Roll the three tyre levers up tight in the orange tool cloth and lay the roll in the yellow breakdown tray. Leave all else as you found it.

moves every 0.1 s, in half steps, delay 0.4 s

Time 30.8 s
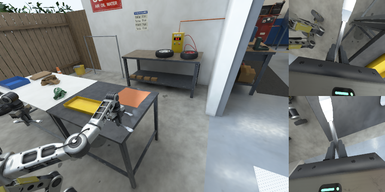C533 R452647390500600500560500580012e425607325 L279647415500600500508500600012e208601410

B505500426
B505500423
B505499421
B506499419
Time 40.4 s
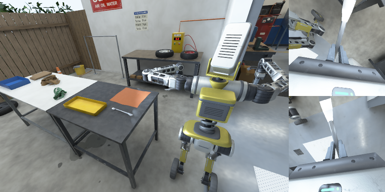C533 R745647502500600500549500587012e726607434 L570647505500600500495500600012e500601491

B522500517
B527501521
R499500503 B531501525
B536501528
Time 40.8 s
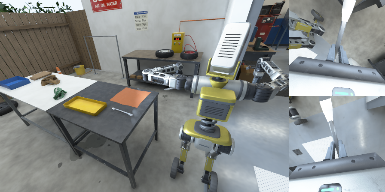C533 R744647509500600500546500589012e727607441 L570647508500600500492500600012e500601492

B540501531
L500500500 B544501535
B548502538
B552502541
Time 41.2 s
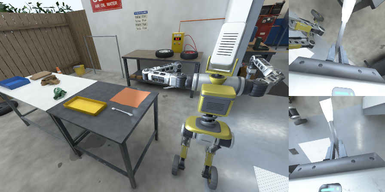C533 R742647532500600500540500592012e730607462 L568647517500600500485500599012e499601497

R498498501 B556502544
B559502546
B562503548
B564503551
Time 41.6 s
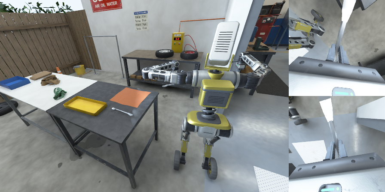C533 R735647566500600500529500596012e732607496 L564647532500600500474500597012e498601503

B567503553
L499498498 B569504554
B570504555
B571504556
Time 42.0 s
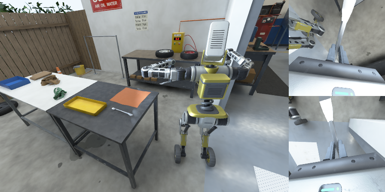C533 R721647609500600500515500599012e728607539 L557647550500600500460500592012e496601512

B573504557
B574504558
R498500501 B574504558
B573504558
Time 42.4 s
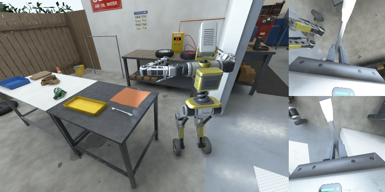C533 R694647660500600500495500600012e716607587 L544647571500600500443500582012e492601521

B572504558
B572504557
B571503556
B570503554
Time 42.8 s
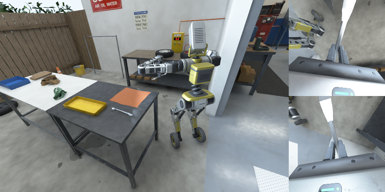C533 R664647698500600500480500598012e694607634 L530647586500600500431500572012e486601529

B568503553
B565503552
B563503550
B560503547
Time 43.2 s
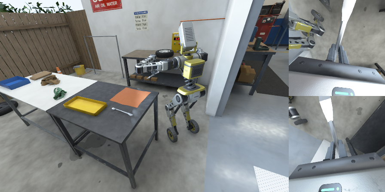C533 R625647734500600500463500593012e666607676 L513647600500600500420500559012e479601537

L500500500 B557503545
B553502542
B550501539
R502498499 B546501536
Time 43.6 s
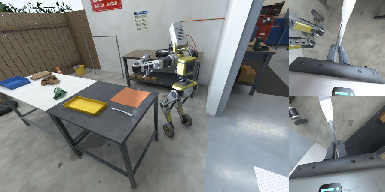C533 R586647759500600500449500586012e635607708 L495647610500600500411500546012e471601542

B542502533
R502498499 B538501530
B533501526
B528501522
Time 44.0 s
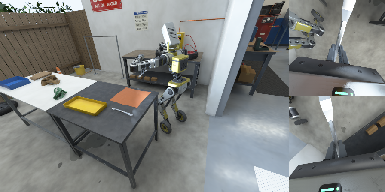C533 R548647776500600500438500579012e607607730 L479647616500600500406500534012e465601545

B524500519
B519500515
R503498501 L501498502 B514500511
B508500507
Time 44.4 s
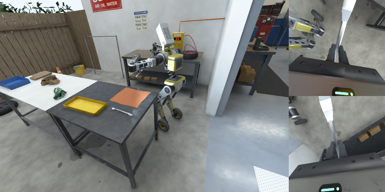C533 R526647783500600500432500574012e587607743 L469647618500600500404500527012e460601547

B504500503
B504500506
B508500516
B515500529
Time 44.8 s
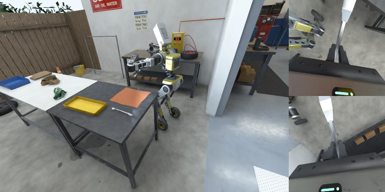C533 R518647786500600500430500572012e578607748 L465647619500600500403500524012e458601548

R497500499 B522501541
R497500499 L499500498 B528501551
R496500498 B532502560
B536502567
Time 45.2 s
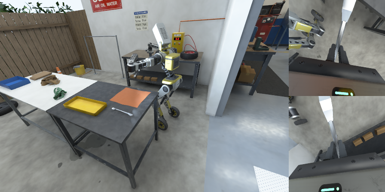C533 R508647786500600500427500568012e570607751 L463647617500600500402500519012e459601545

R497498499 B538503572
B540503575
B540503575
B539502573
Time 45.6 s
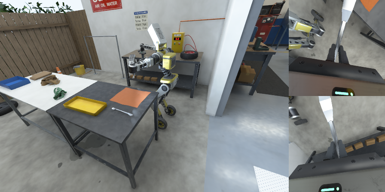C533 R469647781500600500416500554012e536607758 L456647607500600500400500501012e465601536

B536502570
B533502564
B529502556
B525501546
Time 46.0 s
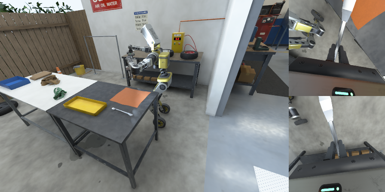C533 R422647766500600500406500534012e492607759 L448647593500600500402500479012e474601526

R503498501 B519501536
R504498502 B513501524
R504498502 L500498500 B506500512
R502498503
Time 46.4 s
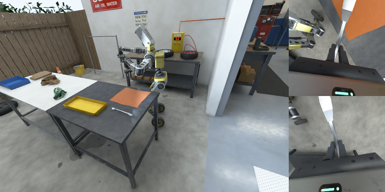C533 R387647745500600500401500515012e460607752 L445647581500600500408500461012e482601520

hold
hold
L500500500
hold
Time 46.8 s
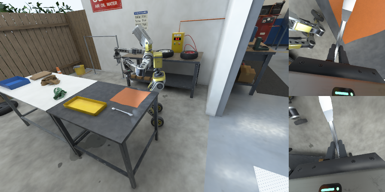C533 R381647741500600500401500512012e452607750 L445647579500600500409500458012e484601519

hold
hold
B502500504
B506500515
B512500528
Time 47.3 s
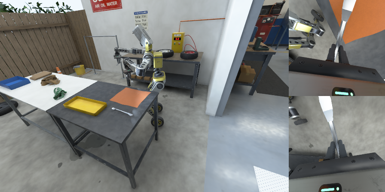C533 R382647742500600500401500512012e452607750 L445647579500600500409500458012e484601519

R498500497 B518501541
B523501552
L501500497 B527501561
R499498498 B529502567
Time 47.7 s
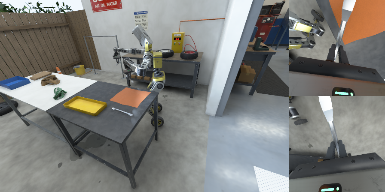C533 R375647736500600500400500508012e445607747 L445647576500600500411500454012e487601518

B531502572
B532502574
B532502574
B531502570
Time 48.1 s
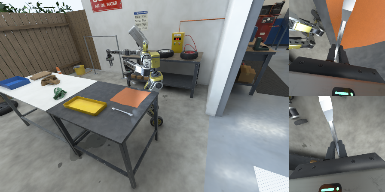C533 R350647708500600500401500490012e416607732 L448647564500600500421500439012e500601514

B528502565
B525502558
B520501548
B515501536
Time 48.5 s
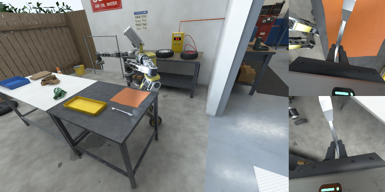C533 R326647668500600500405500468012e386607706 L454647549500600500437500423012e516601513

R501498504 B510500524
B505500511
R501500504 L498498501
hold
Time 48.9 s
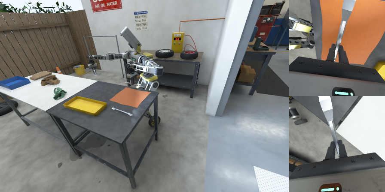C533 R316647639500600500411500454012e369607686 L460647541500600500449500414012e527601514

hold
hold
L483510485
L467522469500498500500
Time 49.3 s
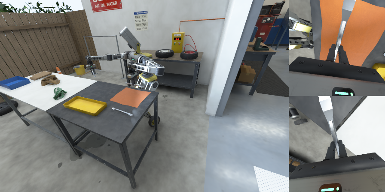C533 R315647636500600500412500452012e367607684 L461647540500600500451500413012e527601514

L459538465500494500500
L460544470500494500500
L476530483
L491510494
